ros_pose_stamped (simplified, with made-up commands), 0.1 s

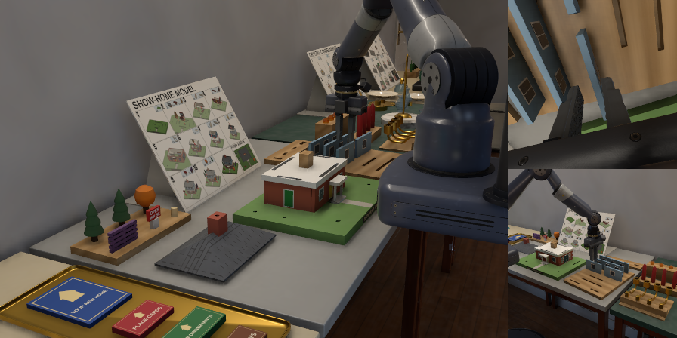R 408 -407 100, 0 1 -100, -99 11 0, 24. Base. Camera -77 1117 509, 44 -85 -30, -89 -45 -1
pose: {position: {x: 0.4076, y: -0.4075, z: 0.1005}, orientation: {x: -0.668, y: 0.744, z: 0.003, w: 0.001}}
gripper: {position: 0.0236}
base: {forward: 0.0000, left: 0.0000, turn_left: 0.000}

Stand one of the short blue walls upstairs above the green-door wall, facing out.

pose: {position: {x: 0.4080, y: -0.4065, z: 0.1001}, orientation: {x: -0.669, y: 0.743, z: 0.003, w: 0.001}}
base: {forward: 0.0001, left: 0.0002, turn_left: 0.000}
